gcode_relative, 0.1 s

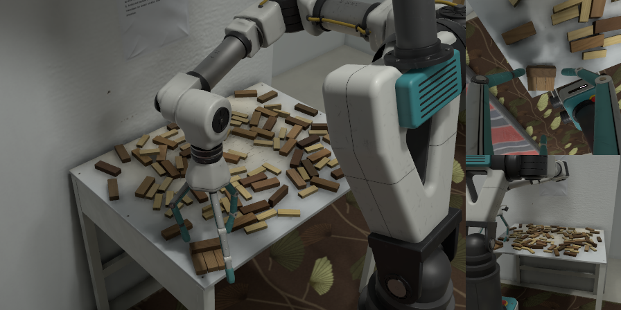R 392 88 49, -6 3 -100, -86 -52 4, 145, tips 0 -49 200, 43 25 199, -119 69 177. Base. Camera -222 681 881, 55 -59 -59, -73 -69 1

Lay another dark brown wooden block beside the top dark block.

G91 G1 X3.9 Y-26.7 Z0.5 A0.0 B0.0 C3.9 S144.7
